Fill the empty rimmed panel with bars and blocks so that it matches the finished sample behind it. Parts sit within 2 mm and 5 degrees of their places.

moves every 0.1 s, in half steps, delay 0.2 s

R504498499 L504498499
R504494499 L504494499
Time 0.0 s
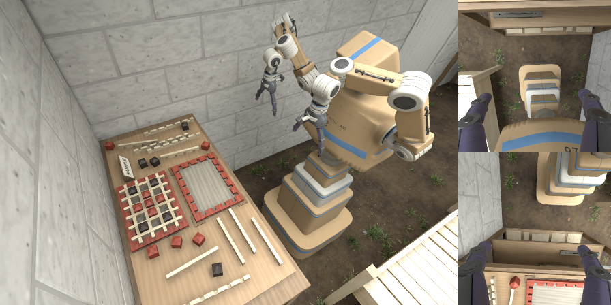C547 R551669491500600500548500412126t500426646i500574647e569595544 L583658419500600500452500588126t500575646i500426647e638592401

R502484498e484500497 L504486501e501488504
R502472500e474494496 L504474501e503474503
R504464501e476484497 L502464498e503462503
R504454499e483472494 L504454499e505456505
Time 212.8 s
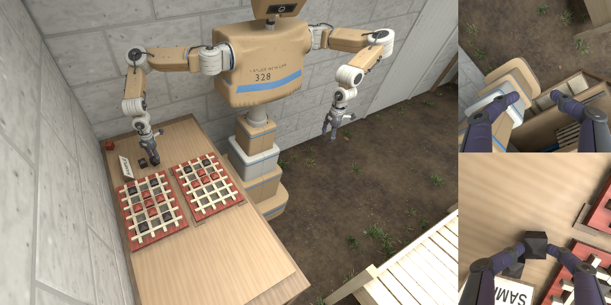C547 R413712444500600500572500431028t500478646i500523646e413609487 L619685451500600501497501400045t500531646i500469646e653592486

R547444463500506500500e497490475
R570466442500510500500e500498434
R583482430500512500500e501494412
R587492429500512500500e510506400
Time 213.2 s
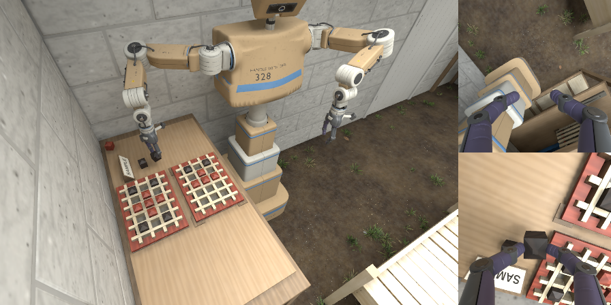C547 R422700436499600499570500428028t500478646i500523646e413605482 L619685451500600501497501400045t500531646i500469646e653592485

R585496431500512498500
R585496431500512498500
R584496433498512500500
R587496431498512500500
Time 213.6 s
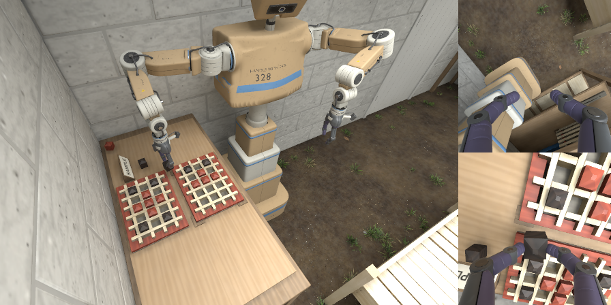C547 R440700420500600500563500422028t500478646i500523646e416607461 L619685451500600501497501400045t500531646i500469646e653592486

R587496431498512500500
R585498431500512500500
R585498429500512500500e566506404
R582500432498512500500
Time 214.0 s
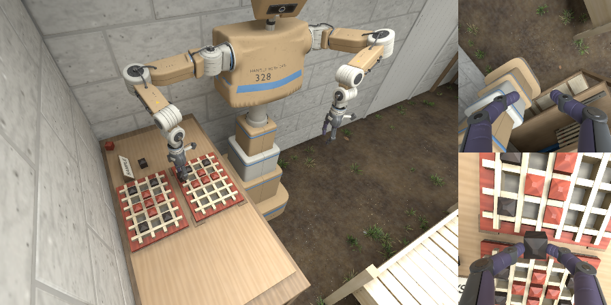C547 R458700404499600500556500417028t500478646i500523646e426610440 L619685451500600501497501400045t500531646i500469646e653592486

R578506435498510500500
R572516444498508500500
R551526462498506500500
R532530476498506500500
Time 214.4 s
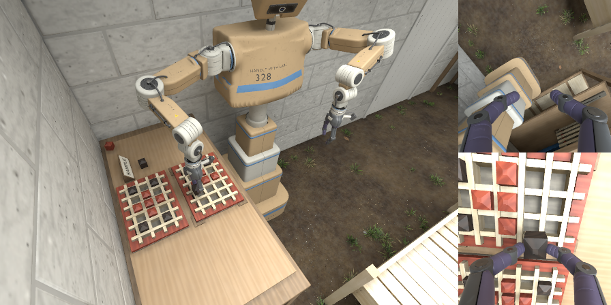C547 R475702389499600500549500413028t500478646i500523646e441611424 L619685451500600501497501400045t500531646i500469646e653592486

R514518491
R504502499
hold
R501496504
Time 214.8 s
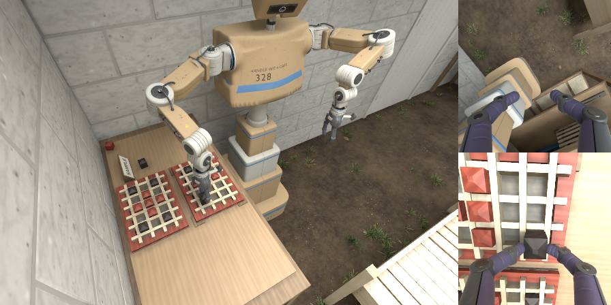C547 R479707386500600500546500411028t500478646i500523646e446614420 L619685451500600501497501400045t500531646i500469646e653592486

hold
R499502504
R497506503
R497506503
R500506502500502502500
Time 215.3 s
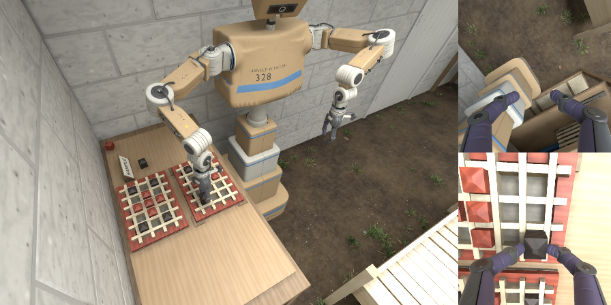C547 R479708386500600500547500412028t500478646i500523646e446614421 L619685451500600501497501400045t500531646i500469646e653592486

R502508502
R502508502500500500500
R501508504
R501508504
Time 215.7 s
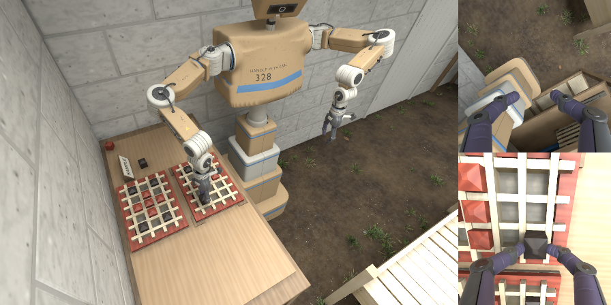C547 R479710386499600500546500411028t500478646i500523646e447615420 L619685451500600501497501400045t500531646i500469646e653592486

R502506502
R500506502
R499508504
R501508504
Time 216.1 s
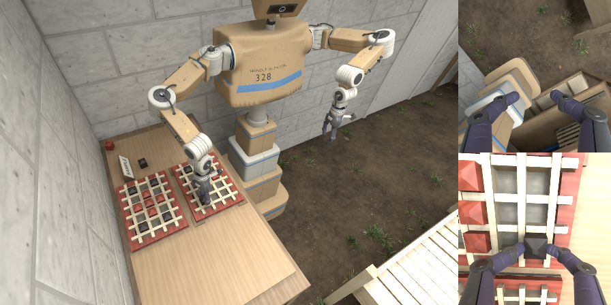C547 R479712386499600500546500411028t500478646i500523646e447616420 L619685451500600501497501400045t500531646i500469646e653592486

R502508502
R502504502
hold
hold
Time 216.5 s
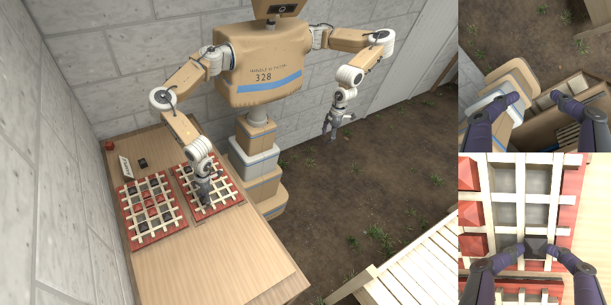C547 R479715386499600500546500411028t500478646i500523646e448617420 L619685451500600501497501400045t500531646i500469646e653592486

Rt500517494i500473490
Rt500508498i500487497
Rt500499500i500501500
Rt500498500i500502500
Rt500496500i500504500
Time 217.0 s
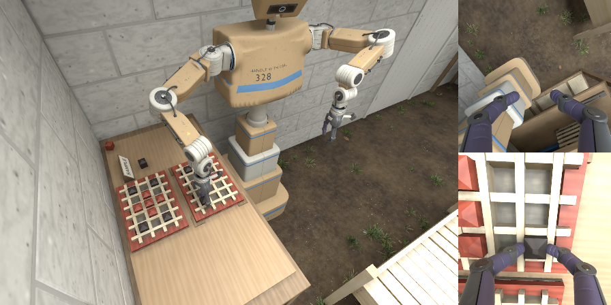C547 R479715386499600500546500411029t500477646i500524646e448617420 L619685451500600501497501400045t500531646i500469646e653592486

Rt500493500i500506500
Ri500507500
Ri500507500
Ri500505500
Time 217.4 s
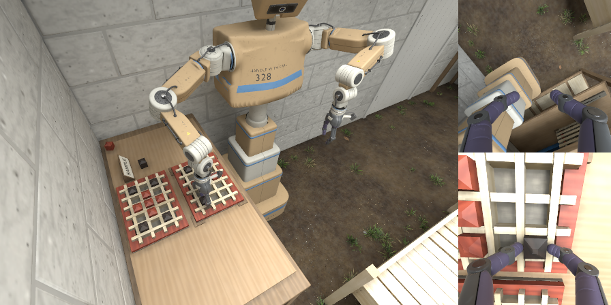C547 R479715386499600500546500411040t500472646i500528646e448617420 L619685451500600501497501400045t500531646i500469646e653592486

hold
Ri500499500
R500480502i500497500
R499458504
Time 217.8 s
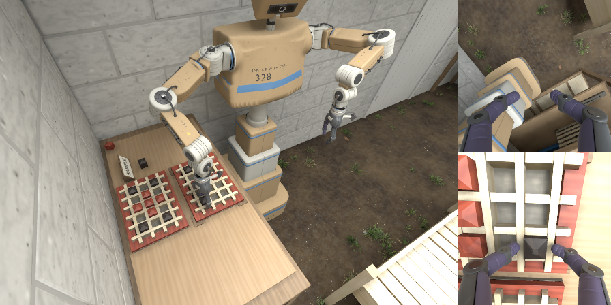C547 R479715386499600500546500411048t500469646i500533646e448617420 L619685451500600501497501400045t500531646i500469646e653592486

R480450518
R449456538500498500500
R425468553
R414482563500498500500
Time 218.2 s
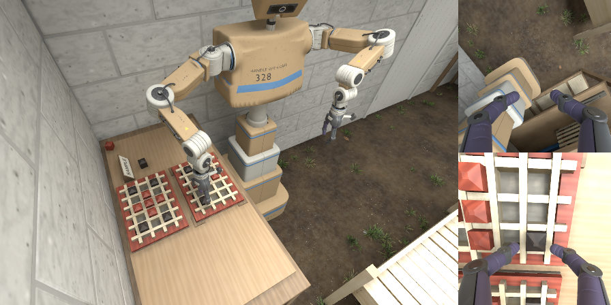C547 R476707388499600499546500411045t500469646i500531646e441613424 L619685451500600501497501400045t500531646i500469646e653592486

R410492564500496500500
R410496564
R410496564502498500500
R408496566502498500500
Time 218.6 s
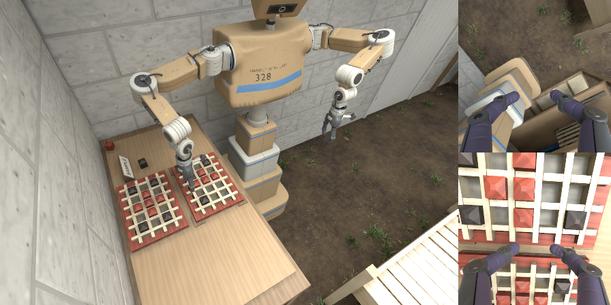C547 R457705401499600499548499413045t500469646i500531646e425610440 L619685451500600501497501400045t500531646i500469646e653592486

R408498566502496500500e460490581 Le497500497
R410498566
R410498564500498500500
R408496564500496500500
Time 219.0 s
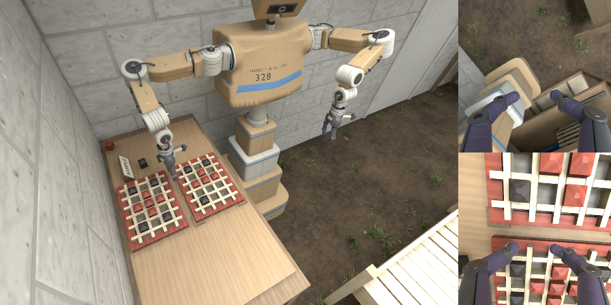C547 R437705415500600500550500414045t500469646i500531646e416607459 L619685451500600501497501400045t500531646i500469646e653592486

R408496564
R410498566500498500500e493490562
R413500563500498500500
R420502556500496500500
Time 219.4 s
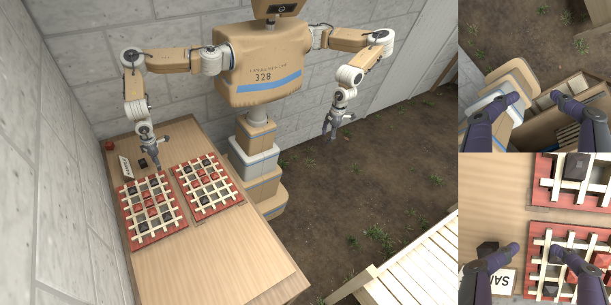C547 R417704429500600500552500415045t500469646i500531646e413604475 L619685451500600501497501400045t500531646i500469646e653592486

R432506549
R449512538
R468510524
R490502510
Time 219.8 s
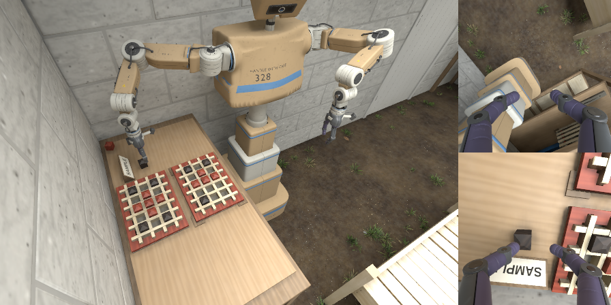C547 R401706440501600500554500416045t500469646i500531646e413602481 L619685451500600501497501400045t500531646i500469646e653592486

hold
hold
R502506502
R502518500
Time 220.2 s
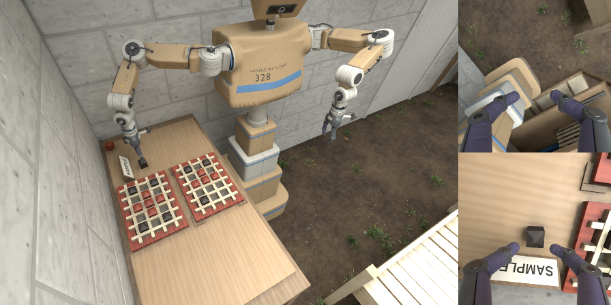C547 R399707442500600500554500416045t500469646i500531646e413602482 L619685451500600501497501400045t500531646i500469646e653592486

R502526500
R502528502
R502526502500498502500
R500518502
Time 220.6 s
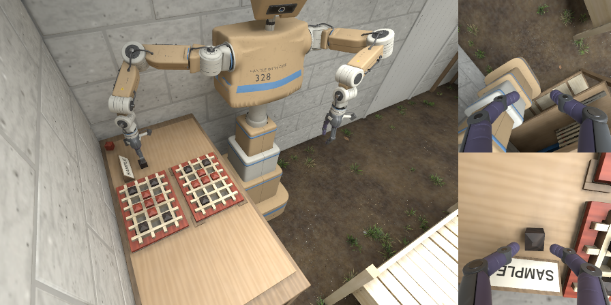C547 R399712442500600500554500416045t500469646i500531646e413605479 L619685451500600501497501400045t500531646i500469646e653592486

R500510502
R502504502
hold
hold
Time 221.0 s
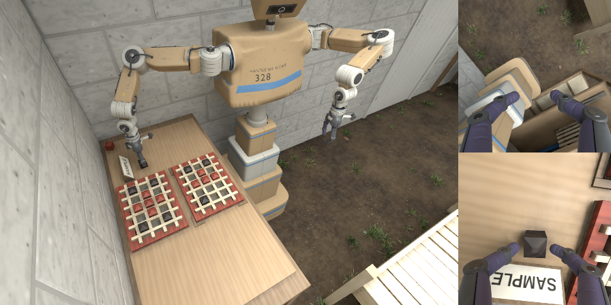C547 R399716441500600500555500416045t500469646i500531646e413607478 L619685451500600501497501400045t500531646i500469646e653592486

Rt500505500i500495500
hold
Rt500505500
Rt500505500i500496500
Rt500505500i500496500
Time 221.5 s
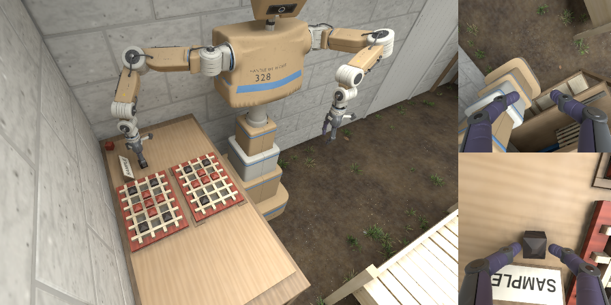C547 R399717441499600500555500416037t500473646i500527646e413607478 L619685451500600501497501400045t500531646i500469646e653592486

Rt500505500i500496500
Rt500504499i500494499
Rt500511496i500483494
Rt500517493i500473489
Rt500519492i500471488
R502494502t500519492i500471488
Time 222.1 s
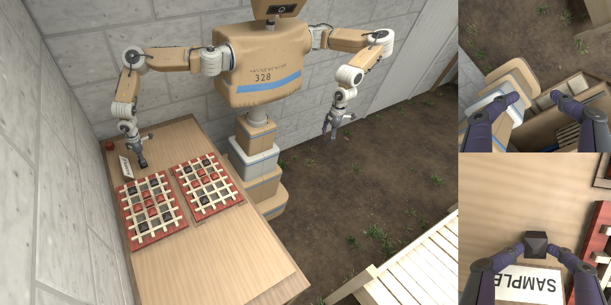C547 R399717441499600500554500416029t500478646i500524646e413607478 L619685451500600501497501400045t500531646i500469646e653592486

R502474502
R502450502e500484520
R503426503
R510418500500496498500
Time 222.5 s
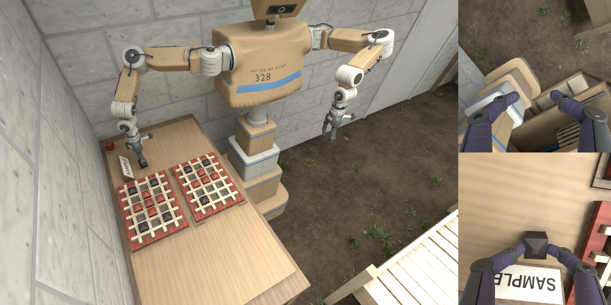C547 R399713441499600500555500416028t500479645i500524646e413605480 L619685451500600501497501400045t500531646i500469646e653592486

R540438486500484498500
R576470470500470500500
R594490461500462500500
R592496463500462500500
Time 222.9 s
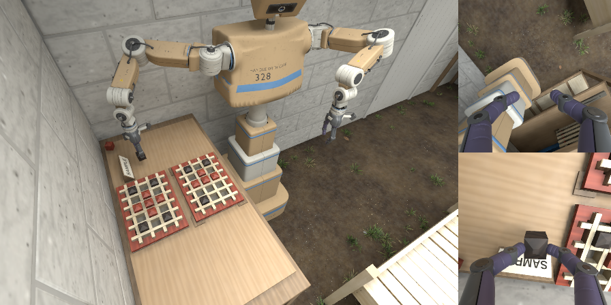C547 R405700439500600500561500421028t500479645i500524646e414599482 L619685451500600501497501400045t500531646i500469646e653592486

R592496463500462498500
R594496465500462498500e504518446
R594496465500462500500
R592496463498462500500
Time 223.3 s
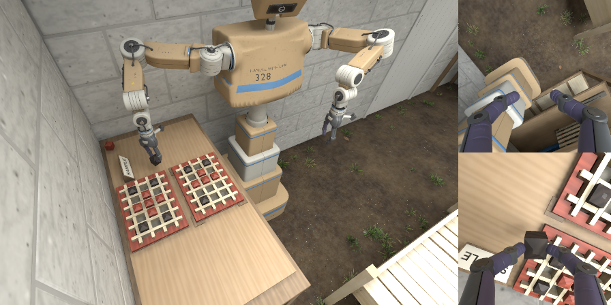C547 R425699430500600500581500442028t500479645i500524646e414601473 L619685451500600501497501400045t500531646i500469646e653592485

R592496463498462498500
R592496463500462498500
R594496463500462500500
R592496463500462500500
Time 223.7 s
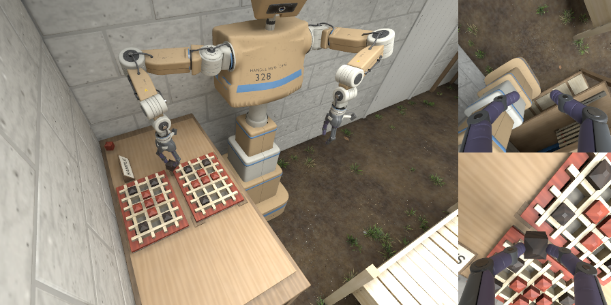C547 R444699421500600499594500467028t500479645i500524646e417605457 L619685451500600501497501400045t500531646i500469646e653592485

R594496463498462500500
R594496463498462500500
R592496465500462500500
R592496463500462500500
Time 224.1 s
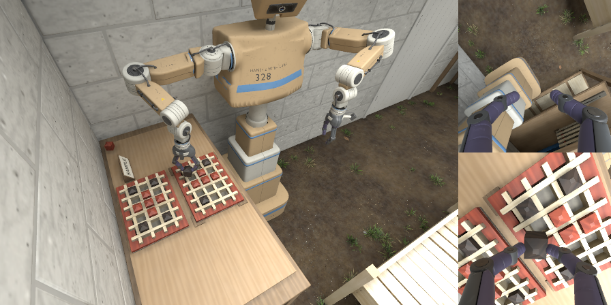C547 R464699412500600499600500495028t500479645i500524646e426610439 L619685451500600501497501400045t500531646i500469646e653592486

R592498465500462500500e576504425
R592502465500462500500e581488430
R586506464498464500500e583488438
R579514468498468500500e578498452
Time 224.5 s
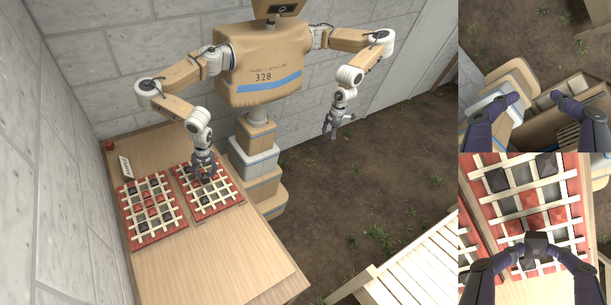C547 R484700404500600500597500524028t500479645i500524646e442612423 L619685451500600501497501400045t500531646i500469646e653592486

R558526478498476500500e565508465
R540532486498484500500
R517518496498492498500
R506504501
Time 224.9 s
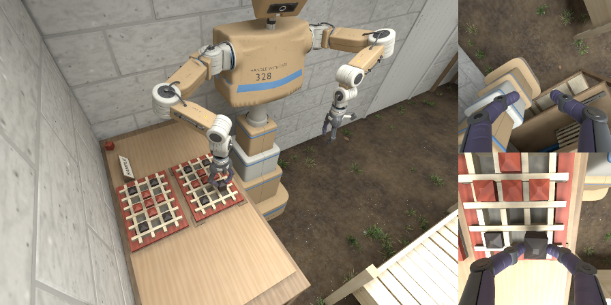C547 R499704397500600499590500544028t500479645i500524646e455613415 L619685451500600501497501400045t500531646i500469646e653591485

hold
hold
hold
R499500504
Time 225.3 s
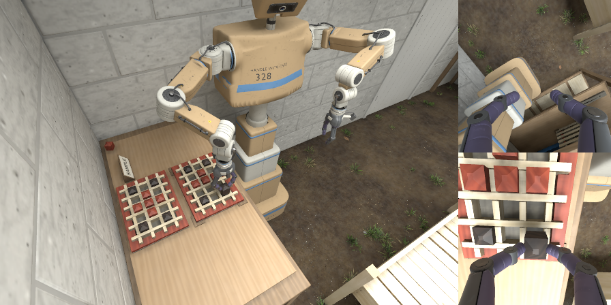C547 R501706396501600499589500546028t500479645i500524646e456613415 L619685451500600501497501400045t500531646i500469646e653591485

R497506505502500502500
R497508505
R499506504
R502506502
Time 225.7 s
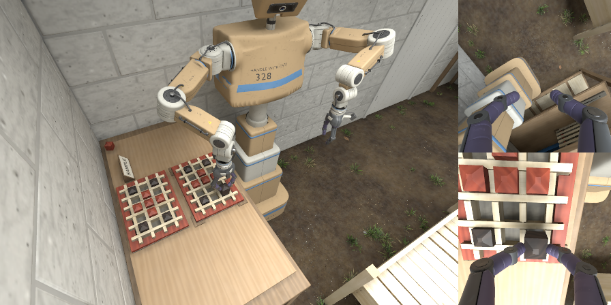C547 R500708397500600500589500546028t500479645i500524646e456614415 L619685451500600501497501400045t500531646i500469646e653591485

R502508502
R502508502
R499508504
R499508504
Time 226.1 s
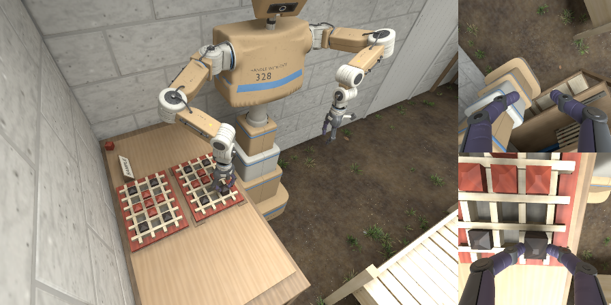C547 R500710397500600500589500546028t500479645i500524646e457615415 L619685451500600501497501400045t500531646i500469646e653591485

R500508502
R502508502
R502508502
R501508504
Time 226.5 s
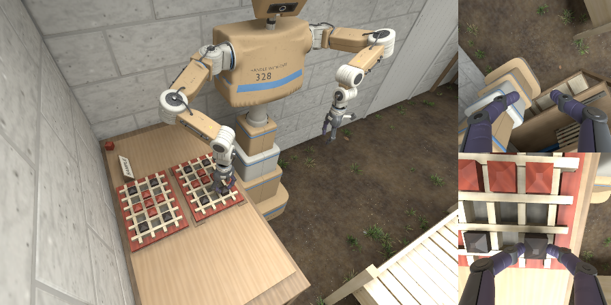C547 R500713397500600500589500546028t500479645i500524646e457617415 L619685451500600501497501400045t500531646i500469646e653591485

R501506504
R500502502
hold
hold
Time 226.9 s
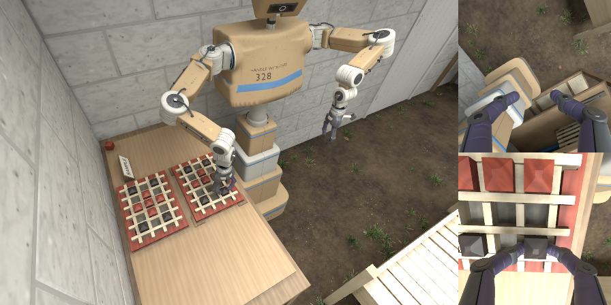C547 R500715397500600500589500546028t500479645i500524646e458618415 L619685451500600501497501400045t500531646i500469646e653591485

hold
Rt500509497i500484495
Rt500501500i500499500
Rt500498500i500502500
Rt500496500i500504500
Rt500493500i500506500
Rt500493500i500506500
Ri500503500
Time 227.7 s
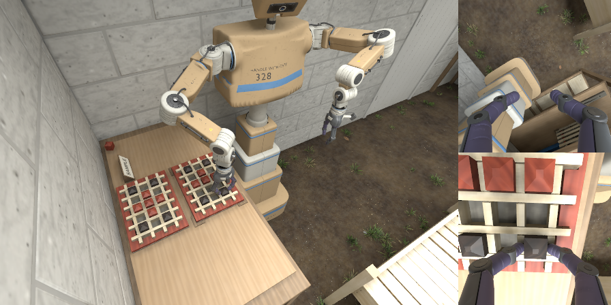C547 R500715397500600500589500546035t500475646i500527646e458618415 L619685451500600501497501400045t500531646i500469646e653591485

Rt500498500
hold
hold
R502484502
R501462504
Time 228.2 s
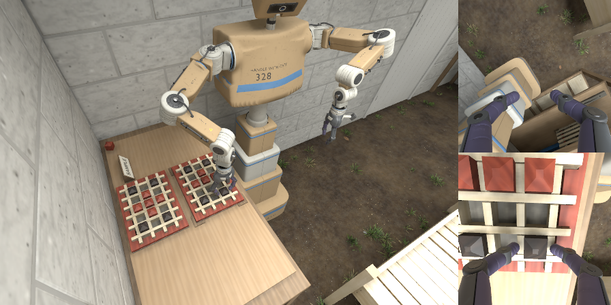C547 R500715397500600500589500546045t500469646i500531646e458618415 L619685451500600501497501400045t500531646i500469646e653591485

R483452513498506500500
R451454528496518499500
R424468539494528499500
R408480547495534497500
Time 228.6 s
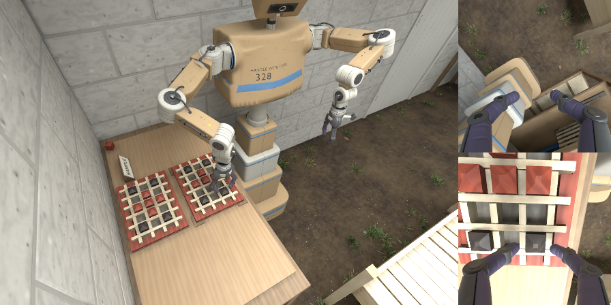C547 R497708398500600499590500543045t500469646i500531646e450614418 L619685451500600501497501400045t500531646i500469646e653591485

R403490550495536497500
R401494552494538499500
R403496552492538500500
R400498554492538500500
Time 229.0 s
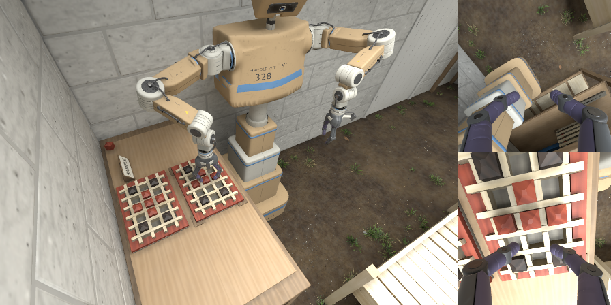C547 R477704408501600494598500519045t500469646i500531646e430611434 L619685451500600501497501400045t500531646i500469646e653591485

R400498554492538500500e438486607
R401496552492536500500e449486612
R401496552493536503500e459488610
R399496551493538503500
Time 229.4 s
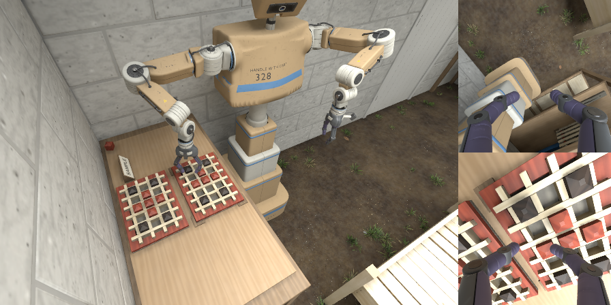C547 R456704419499599487600500491045t500469646i500531646e417608457 L619685451500600501497501400045t500531646i500469646e653592486

R403498550491538502500
R401498552493538503500
R403496550493536505500e500490594
R401496552493536505500
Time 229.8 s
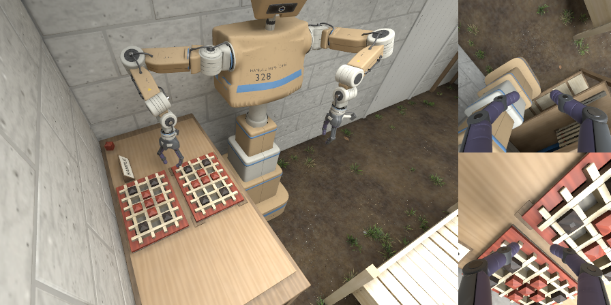C547 R434704429493598483593500463045t500469646i500531646e413604481 L619685451500600501497501400045t500531646i500469646e653592486

R401498552493538505500
R403498550493536505500
R403496550492536507500
R405496551494538507500e510482531
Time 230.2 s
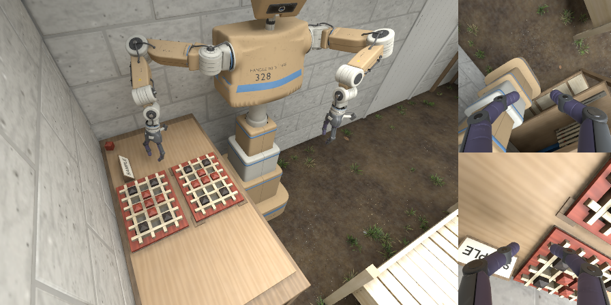C547 R413704440486597481579500439045t500469646i500531646e415602498 L619685451500600501497501400045t500531646i500469646e653592485

R401496550494538507500e505468505
R403496548494538507500
R401496548494538509500
R403498550496536509500
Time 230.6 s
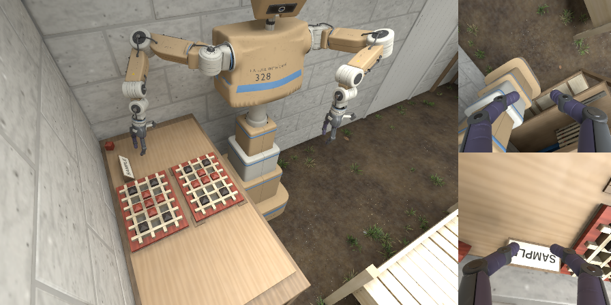C547 R391704451476596483560500420045t500469646i500531646e417598502 L619685451500600501497501400045t500531646i500469646e653592485

R401498552496538507500
R405496549496536507500
R408498547498536508500
R412502544498534508500
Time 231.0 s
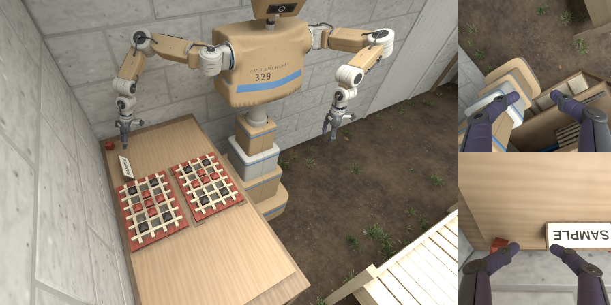C547 R369704462467594488535500406045t500469646i500531646e417601503 L619685451500600501497501400045t500531646i500469646e653592485

R424506537498528508500
R445510529500522508500e494542482
R465510521501514506500
R488504510500506502500
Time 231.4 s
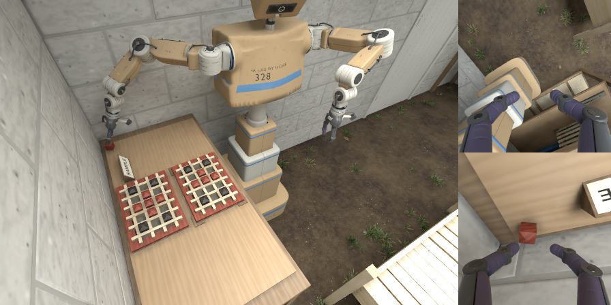C547 R351706471461592495513500401045t500469646i500531646e415608499 L619685451500600501497501400045t500531646i500469646e653592486

hold
hold
hold
hold
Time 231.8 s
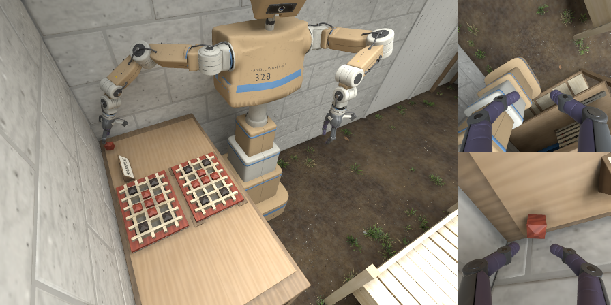C547 R348707472459591497508500400045t500469646i500531646e415610499 L619685451500600501497501400045t500531646i500469646e653592486

R500498502
R500500502
hold
hold
hold
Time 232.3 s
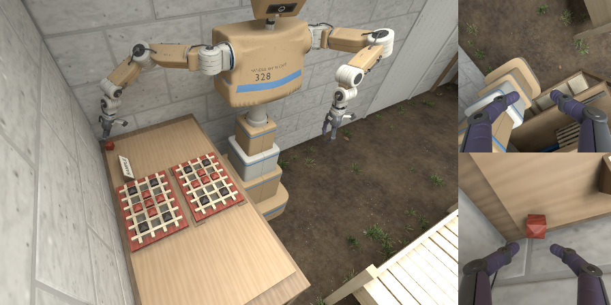C547 R348707472459591497508500400045t500469646i500531646e415611498 L619685451500600501497501400045t500531646i500469646e653592485

R502506500
R500518500
R500526498
R502530500
R502526500
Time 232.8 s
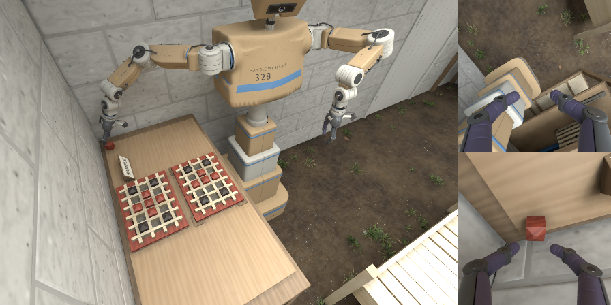C547 R348710472459591497508500400045t500469646i500531646e415614497 L619685451500600501497501400045t500531646i500469646e653592485

R502520502
R501510504e502520498
R502504502e502518500
R501500504
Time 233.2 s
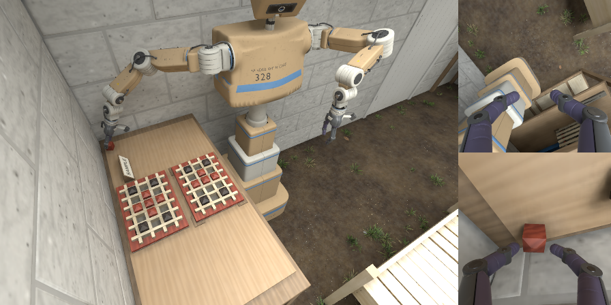C547 R348716472459591497508500400045t500469646i500531646e415618496 L619685451500600501497501400045t500531646i500469646e653592486

hold
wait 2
Rt500505500i500496500
hold
Rt500505500i500496500
